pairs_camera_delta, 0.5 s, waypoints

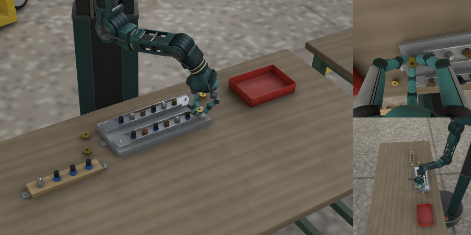R 76 -28 1929, -4 78 63, -99 -12 9, 20, tips 0 -18 151, 16 9 152, -15 9 152. Base. Camera 1229, 4 -78 -63

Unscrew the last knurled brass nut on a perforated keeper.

position x=+0 y=+0 z=+0 rotation rx=+1.4 ry=-32.2 rz=-25.7 grip=-16 thumb thumb_x=+0 thumb_y=+8 thumb_z=-4 index index_x=-11 index_y=-6 index_z=-6 middle middle_x=+11 middle_y=-7 middle_z=-6
